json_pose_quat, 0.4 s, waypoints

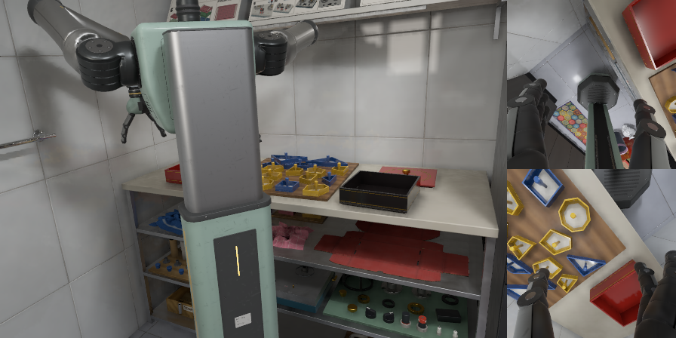R 416 -259 193, 0 0 -100, -1 100 0, 126, tips 0 -76 145, 23 102 129, 0 74 147, -23 102 129. L 469 121 261, 0 0 -100, 0 -100 0, 126, tips 0 76 145, 23 -74 147, 0 -74 147, -23 -74 147. Base. Camera -995 265 495, 89 -36 -27, -39 -92 -7
{"right": {"position": [0.416, -0.259, 0.193], "rotation": [0.001, 0.005, -1.000, -0.001], "gripper": 0.126, "thumb": [0.000, -0.076, 0.145], "index": [0.023, 0.102, 0.129], "middle": [0.000, 0.074, 0.147], "ring": [-0.023, 0.102, 0.129]}, "left": {"position": [0.469, 0.121, 0.261], "rotation": [0.000, -1.000, 0.000, 0.001], "gripper": 0.126, "thumb": [0.000, 0.076, 0.145], "index": [0.023, -0.074, 0.147], "middle": [0.000, -0.074, 0.147], "ring": [-0.023, -0.074, 0.147]}, "base": [0.000, 0.000, 0.000]}

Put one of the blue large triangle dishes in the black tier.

{"right": {"position": [0.423, -0.268, 0.194], "rotation": [0.001, 0.005, -1.000, -0.005], "thumb": [0.000, -0.075, 0.145]}}
